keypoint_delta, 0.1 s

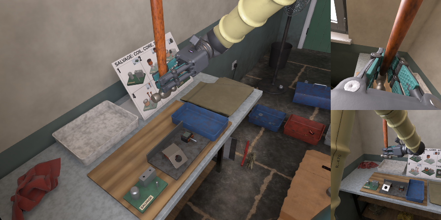R -35 351 574, -78 24 -57, -59 0 81, 18. Camera 718, -5 62 78, 100 8 0

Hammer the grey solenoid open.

R498613503507500489494501505
